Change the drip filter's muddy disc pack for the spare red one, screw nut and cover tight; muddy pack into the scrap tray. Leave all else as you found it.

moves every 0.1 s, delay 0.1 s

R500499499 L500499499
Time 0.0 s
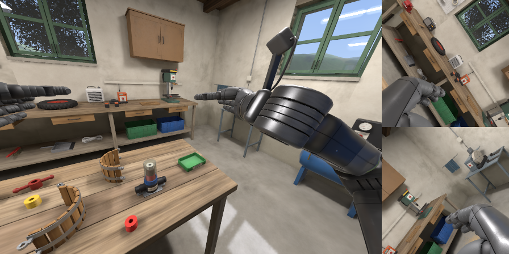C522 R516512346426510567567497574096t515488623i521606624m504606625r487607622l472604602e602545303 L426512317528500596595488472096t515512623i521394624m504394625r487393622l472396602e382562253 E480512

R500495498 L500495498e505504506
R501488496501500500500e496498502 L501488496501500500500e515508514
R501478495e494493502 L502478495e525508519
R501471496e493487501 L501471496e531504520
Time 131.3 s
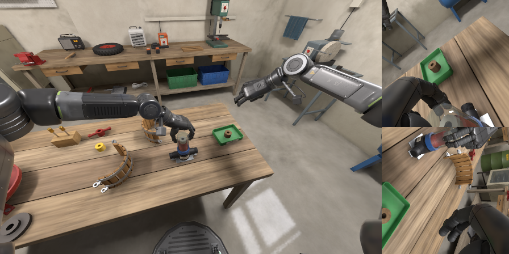C546 R565588377504584555402515485050t515514624i524579625m506579625r490540566l478539560e616546287 L491611341500600500404500472047t515485624i523422625m506423625r489457556l478458551e403541298 E496542

L499500498500551500500e524533515
L499501498500560500500
L499501498500564501500e555518523
L499500498499566501500
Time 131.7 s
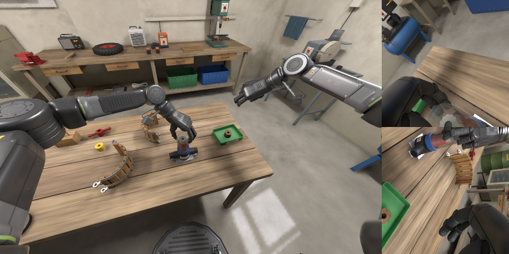C546 R565587377504584555402515485050t515514624i524579625m506579625r490540566l478539560e616546287 L491611341500600501410500543047t516485624i523422625m506423625r489457556l478458551e415554305 E496542

L499500498499567501500t501470493i499515498e571504517
L499501498499563501500
L499500498500554501500
L499500498500541501500
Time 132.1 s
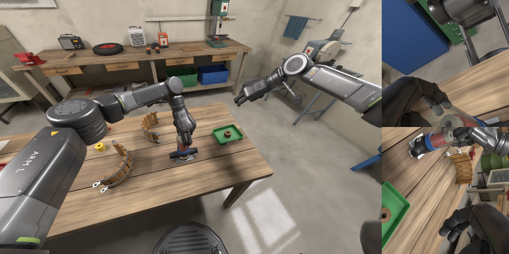C546 R565588377504584555402515485050t515514624i524579625m506579625r490540566l478539560e616546287 L491612341501600500470500595047t516485624i524422625m506423625r489457556l478458551e438556309 E496542

L499500499500523501500
hold
hold
hold
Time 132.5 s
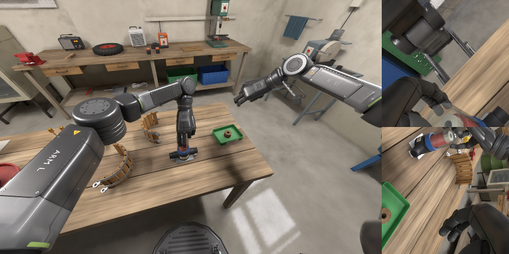C546 R565588377504584555402515485050t515514624i524579625m506579625r490540566l478539560e616546287 L491612341501600500498500600047t516484624i524422625m506423625r489457556l478458551e443556310 E496542

Lt500476495i499512498m500511497
Lt500491499i500505500m500504499
Lt500501500i500499500m500499500
L498500499500498501500t500501500i500499500m500499500
L498500499500486501500t500502500i500498500m500499500e490498500
L498500499500471500500t500502500i500498500m500498500
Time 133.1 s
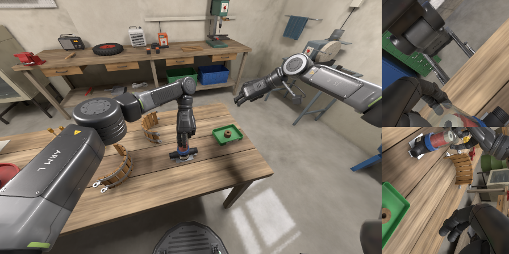C546 R565588377504584555402515484050t515514624i524579625m506579625r490540566l478539560e616546287 L491612341501600500497500600051t516487624i524420626m506421625r489457556l478458551e443556310 E496542

L498499499501454500500t500505500i500496500m500495500r500500501l500500501
L498498498500443500500t500503500r500501502l500501504e442500492
L498498498500436500500t499501500i499499500m500498500r500502506l500501503
L499498498500435499500r500501504l501502505e438492483
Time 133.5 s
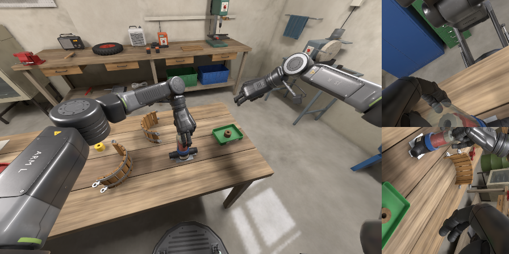C546 R565587377504584555402515484050t515514624i524579625m506579625r490540566l478539560e616546287 L491612340500600501449499586059t516490624i524417626m506417625r490458557l478459552e429556308 E496542

L500498499500435499500l501500503
L500497499500438499500t500499500r500500502l500500503e454479480
L499498498500445499500l500500502
L500497498501453499500r500500502e481464487
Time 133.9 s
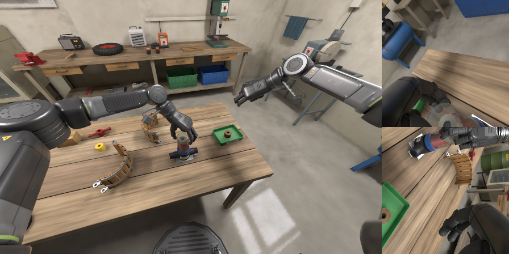C546 R565588377504584555402515484050t515514624i524579625m506579625r490540566l478539560e616546287 L491612341499600500401499511058t515490624i523417626m506417625r490459562l478460557e405549300 E496542

L500498498501459499500r500500502l501500501e496454491
L500498499500463499500r500500502l501500501
L499498499500468499500
L499499498500472499500r500500501
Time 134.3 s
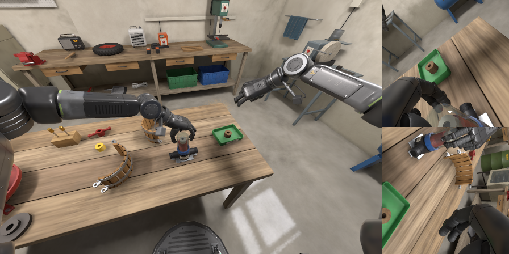C546 R565588377504583555402515485050t515514624i524579625m506579625r490540566l478539560e616546287 L491612341500600500407500464058t515489624i523417626m506417625r490459564l478460558e404536298 E496542

L499499498500473500500r500501501l500501501e514475498
L500499498499473500500e504498501
L500500499499466500500e493526506
L499499500500457500500e497533510
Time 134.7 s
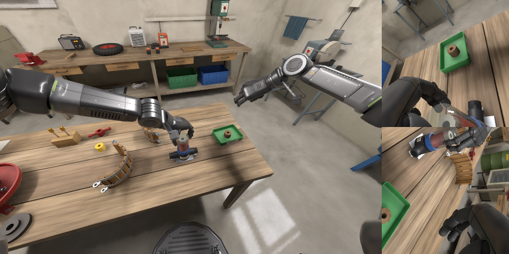C546 R565587377504584555402515485050t515514624i524579625m506579625r490540566l478539560e616546288 L491612340500600499428499430058t515489624i523417626m506417625r490460566l478461560e407528298 E496542

L499498501501448500500
L500498501501442500500e534508517
L501498500501438500500
L501498499501436500500e554502518
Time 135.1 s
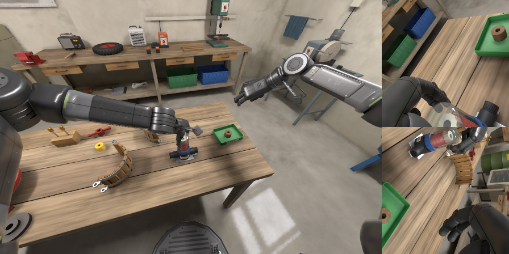C546 R565587377504584555402515485050t515514624i524579625m506579625r490540566l478539560e616546287 L491611340500600499487499401058t515489624i523417626m506417625r490460566l478461560e417534303 E496542

L499499499500434500500
L499499499500433500500e557510513
L498500498499435500500
L500499498499444501500
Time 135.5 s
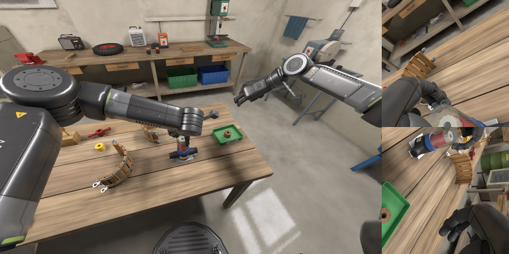C546 R565587377504584555402515485050t515514624i524579625m506579625r490540566l478539560e616546287 L490611341501600500557500418058t515489624i523417626m506417625r490460566l478461560e431537307 E496542

L499499498499456501500e532513504
L499499498500474501500
hold
hold
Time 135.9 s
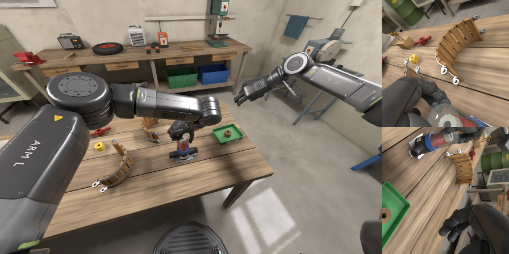C546 R565587377504584555402515484050t515514624i524579625m506579625r490540566l478539560e616546287 L490611340500600500594500466058t515489624i523417626m506417625r490460566l478461560e443541308 E496542

hold
Lt500499500i500501500m500501500
Lt500495500i500505500m500505500
hold
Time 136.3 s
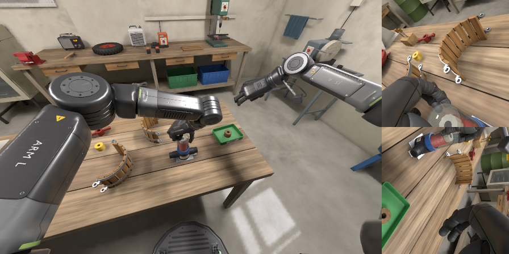C546 R565587377504584555402515485050t515514624i524579625m506579625r490540566l478539560e616546287 L490611340500600500594500466057t515489624i523418626m506417625r490460566l478461560e443541308 E496542

L500499499500503499500t500495500i500505500m500505500
L499499499500514499500t500501500i500501500m500501500
L499499499500528500500t500490499i500505499m500505499r500500499l501500499
L499500500500546500500t501479496i499511498m500510497r500500497l501500497e474486496
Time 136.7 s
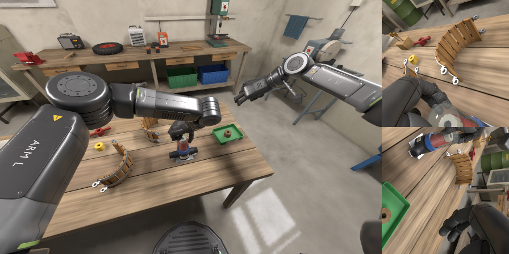C546 R565587377504584555402515484050t515514624i524579625m506579625r490540566l478539560e616546287 L490611340500600500587500452050t515486624i523421626m506421625r490460566l478461560e440540308 E496542

L500500500500557500500t502470493i499515497m500513496
L499499499500563500500i499514498r500500497l501500497e454485491
L499499499500565500500t503471493i499515498m500514497r500500497l501499497
L499499499500566500500e447493484
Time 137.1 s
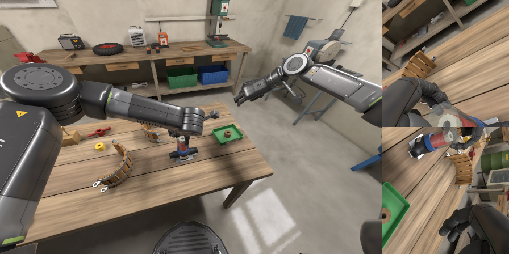C546 R565587377504584555402515484050t515514624i524579625m506579625r490540566l478539560e616546288 L490612341500600500539500408047t515484624i524422625m506422625r490460562l479461556e429536307 E496542

L500499499500564499500r500499497l500500498
L500499499500559499500r500499497l500500498e458499483
L500499499500553499500e469496485
L500500498500546500500e483490489
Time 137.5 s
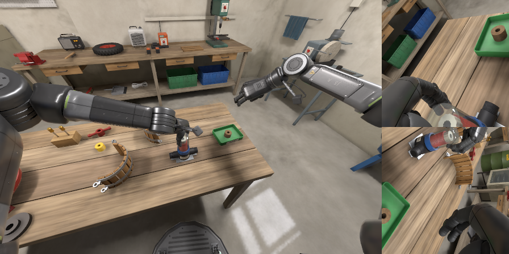C546 R565587378504583555402515484050t515514624i524579625m506579625r490540566l478539560e616546287 L491612341500600500453499412047t515484624i524422625m506422625r490459558l479460553e408534299 E496542

L500500498500540499500i499516497r500499498l500499498
L500499499500535499500
L500499499500532499500e496504499
L500499499501531500500
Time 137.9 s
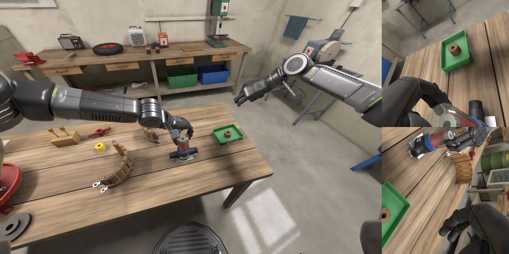C546 R565587377504584555402515484050t515514624i524579625m506579625r490540566l478539560e616546287 L491612341500600500418500443047t515484624i524422625m507422625r490458557l478459551e405532297 E496542

L500499499501533500500r500498499l500499499
L500499498500536500500
L500499498500538500500e501539507
L499499499500543500500
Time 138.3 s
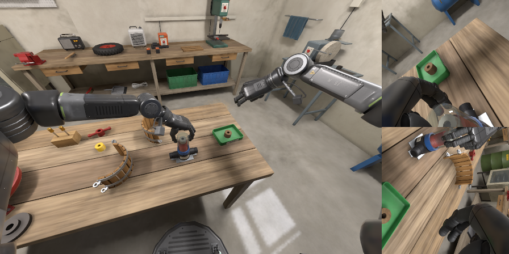C546 R565587377504584555402515485050t515514624i524579625m506579625r490540566l478539560e616546287 L491612341500600500401500484047t515485624i524422625m507423625r490457556l478458550e403545299 E496542

L499499499500550500500e524529514
L499500499500557500500
L499500498500562500500e552517521
L499500498500565500500
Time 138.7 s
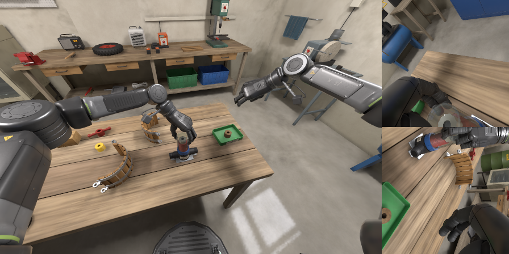C546 R565588377504584555402515485050t515514624i524579625m506579625r490540566l478539560e616546287 L491612341500600500413500550047t515485624i524422625m507423625r490457556l478458550e415555305 E496542

L499500498501566500500e568504518
L499500498501563500500
L499499499501555501500
L499499499500543501500
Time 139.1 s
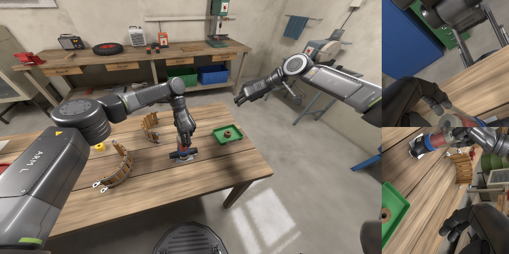C546 R565588377504584555402515485050t515514624i524579625m506579625r490540566l478539560e616546287 L491612340501600500468500595047t516485624i524422625m507423625r490457556l478458550e432556309 E496542

L499499499500525501500
hold
L498499499501502501500
hold
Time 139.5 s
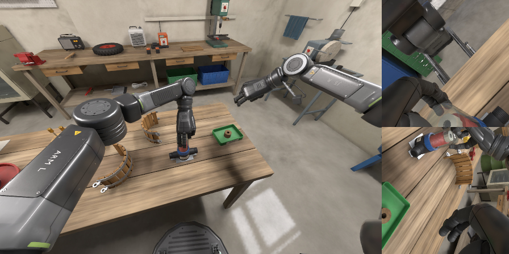C546 R565588377504584555402515484050t515514624i524579625m506579625r490540566l478539560e616546287 L491612340501600499497501600047t516485624i524422625m507423625r490457556l478458550e443556309 E496542

Lt501474495i498513498m499511497
Lt501489499i499505500m500505499
Lt500501500i500499500m501500500
Lm500499500
L499499499500499500500t500501500i500499500m500498500
L499499499500489500500t500502500i500498500m500498500e492498499
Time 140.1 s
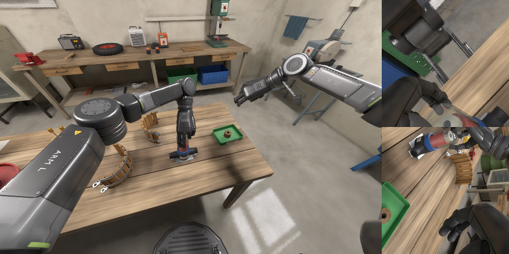C546 R565588377504584555402515484050t515514624i524579625m506579625r490540566l478539560e616546287 L491612341500600500498500600052t516487624i524420625m507421625r490457556l478458550e443556309 E496542

L499499499500475500500t500505500i500496500m500496500
L498499499501457500500t500504500i500496500m500497500r500501502l500501503e460500498
L498500499500445500500t499501500i500499500r500502506l501503504
L498499498500437499500r500502504l501502506e436498489
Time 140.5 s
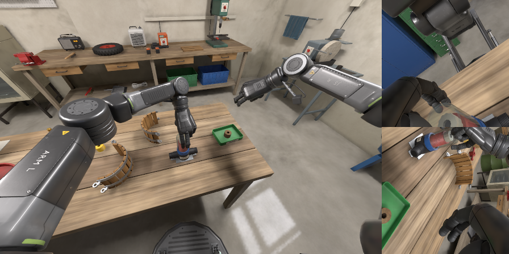C546 R565588377504584555402515484050t515514624i524579625m506579625r490540566l478539560e616546287 L490612341499600501453499588059t516491624i524417625m507417625r490458558l478460553e430556309 E496542

L499499498500435499500r500502506l501501503
L499498498500435499500t500499500r500501505l500500502e438487479
L500498499500436499500t500499500r500501505l500500502
L500498499501442499500r500500502
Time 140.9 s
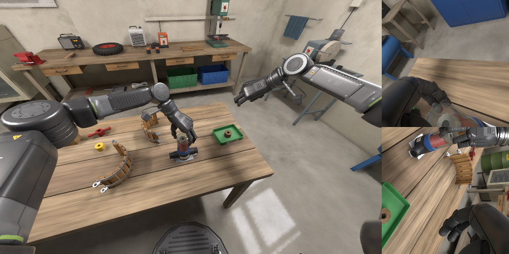C546 R565587377504584555402515484050t515514624i524579625m506579625r490540566l478539560e616546287 L491612341499600500403499525057t515490624i524417625m507417625r490460565l478461557e409552302 E496542

L500498499501450499500r500500501e478467486
L500498498501457499500l501500502e493454490
L499498499500462499500
L499499498500467499500
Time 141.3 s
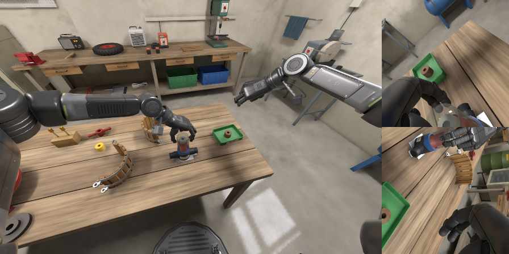C546 R565587377504584555402515484050t515514624i524579625m506579625r490540566l478539560e616546287 L491612341499600500404499471057t515489624i524417625m507417625r490460566l479461559e403542299 E496542

L499499499500470499500e514463496
L500499498500472500500e511480499
L500499498499471500500e502503502
L500499499500466500500e497518505
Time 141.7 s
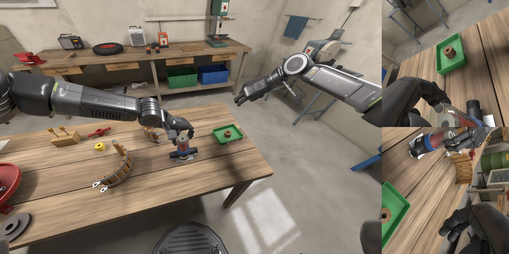C546 R565587377504584555402515485050t515514624i524579625m506579625r490540566l478539560e616546287 L491612340499600500422500438057t515489624i524417625m507417625r490460566l479461559e407528297 E496542

L498499500500458499500
L499498501501450499500
L500498500501443500500e534504516
L501499500500438500500
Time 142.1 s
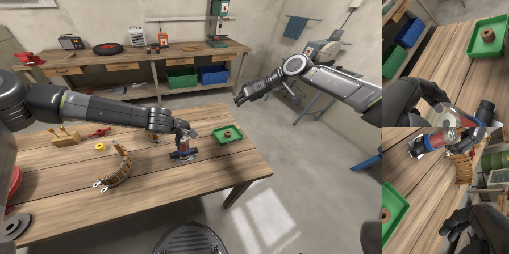C546 R565588377504584555402515484050t515514624i524579625m506579625r490540566l478539560e616546288 L491613341500600500466500406057t515489624i524417625m507417625r490460566l479461559e409534300 E496542

L501498499500435500500e556503518
L500499499500435500500
L499499499500434501500e556510513
L498500498499436501500
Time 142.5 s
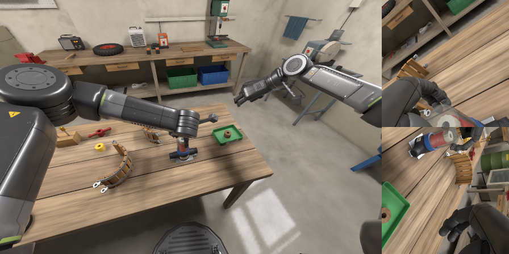C546 R565588378504584555402515485050t515514624i524579625m506579625r490540566l478539560e616546288 L491613341501600501556500417057t515489624i524417625m507417625r490460566l479461559e431537307 E496542

L499499498499443501500e542513506
L500499498499454500500
L500499498500473500500
hold
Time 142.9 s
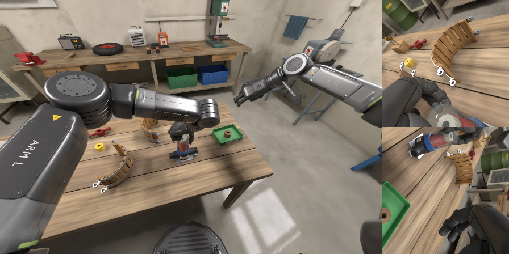C546 R565588377504584555402515484050t515514624i524579625m506579625r490540566l478539560e615546287 L491612341500600500593500465057t515489624i524417625m507417625r490460566l479461559e443541308 E496542

L498499498500498500500
hold
Lm500501500
Lt500495500i500505500m500505500
hold
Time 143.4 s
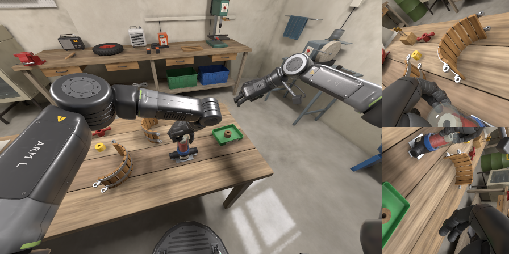C546 R565587377504584555402515484050t515514624i524579625m506579625r490540566l478539560e616546287 L490612340500600500594500466057t515489624i524417625m507417625r490460566l479461559e443541309 E496542

Li500505500m500505500
Lt500499500i499501500m500501500
L500499499500509500500t500488499i499506500m499506499r500500499l500500499
L500499499500522500500t501477496i499511498m499510497r500500497l500500497
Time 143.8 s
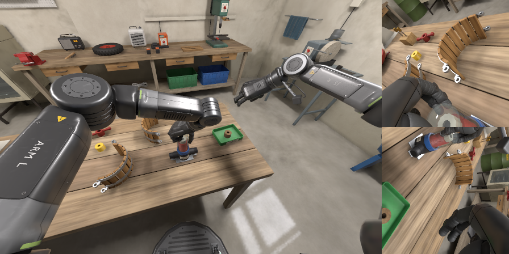C546 R565588377504584555402515484050t515514624i524579625m506579625r490540566l478539560e616546287 L490612340500600500594500466051t515487625i524421626m507421626r490460566l479461559e443541309 E496542

L499499500500539500500t502471493i499515497m500514496e478487497
L499499500500552500500m500514496r500500497l501500497
L499499500501561500500t502472493i499517497m500516496r500500497l501499498e458485492
L499499499501562499500t502471493m500515496l501499498
